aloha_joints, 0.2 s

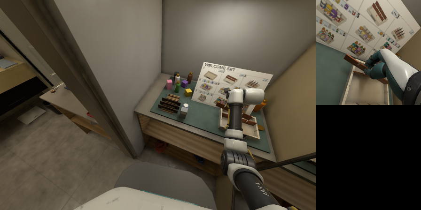R joints 35 14 80 0 -81 20, 599 -370 116, -1 1 -100, 91 -40 -2, 0, tips 15 39 124, 23 54 125, 5 53 125, -10 43 56, -22 42 51. Torso joints 380. Base. Camera 78 12 658, 64 13 -76, 20 -98 -1
[0.613, 0.242, 1.404, -0.001, -1.408, 0.341, 0.00, 0.015, 0.039, 0.124, 0.023, 0.054, 0.125, 0.005, 0.053, 0.125, -0.010, 0.043, 0.056, -0.022, 0.042, 0.051, 0.380, 0.000, 0.000, 0.000]

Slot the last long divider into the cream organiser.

[0.614, 0.241, 1.403, -0.004, -1.408, 0.340, 0.00, 0.016, 0.052, 0.120, 0.022, 0.047, 0.123, 0.005, 0.046, 0.122, -0.011, 0.043, 0.055, -0.022, 0.042, 0.051, 0.380, 0.000, 0.000, -0.027]
